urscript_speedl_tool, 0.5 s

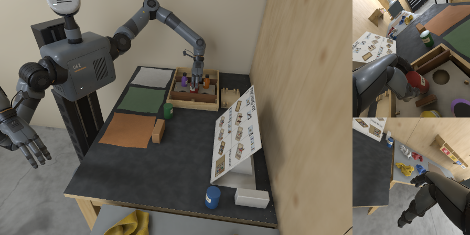R -483 612 545, 0 100 0, 78 0 -62, 96, tips 17 -13 122, 29 106 123, 6 107 125, -18 107 121. L 121 751 1225, 0 100 0, 6 0 100, 45, tips 17 -15 124, 26 -76 124, 6 -76 125, -14 -43 56. Base. Camera 1679, 1 64 77, 100 -1 0

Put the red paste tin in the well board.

speedl(in_tool([0.000, 0.000, 0.000, 0.00, 0.00, 0.00]), a=5) # right
rq_move(0) # right
set_thumb([0.000, 0.000, 0.000]) # right
set_index([0.000, 0.000, 0.000]) # right
set_middle([0.000, 0.000, 0.000]) # right
set_ring([0.000, 0.000, 0.000]) # right
speedl(in_tool([0.001, -0.001, 0.025, 0.00, 0.00, 0.00]), a=5) # left
rq_move(176) # left
set_thumb([0.000, 0.000, 0.000]) # left
set_index([0.000, 0.000, 0.000]) # left
set_middle([0.000, 0.000, 0.000]) # left
set_ring([0.000, 0.000, 0.000]) # left
set_base([0.000, 0.000, 0.000])
